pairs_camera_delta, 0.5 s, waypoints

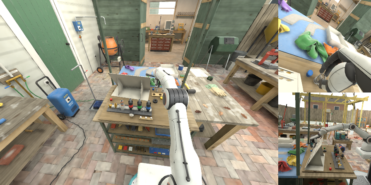R 209 -66 1069, 1 75 67, 42 -61 67, 20, tips 21 45 177, 34 86 178, 9 86 178, -14 57 94, -30 55 84. Base. Head 6 40. Camera 712, 0 -77 -64

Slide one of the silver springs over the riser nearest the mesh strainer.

position x=+0 y=-18 z=-17 grip=-17 thumb thumb_x=+1 thumb_y=+12 thumb_z=-3 index index_x=-1 index_y=-5 index_z=-2 middle middle_x=+0 middle_y=-6 middle_z=-2 ring ring_x=+0 ring_y=+0 ring_z=-7 little little_x=+1 little_y=+2 little_z=-7 | base forward=+0 left=+0 turn_left=+0.0
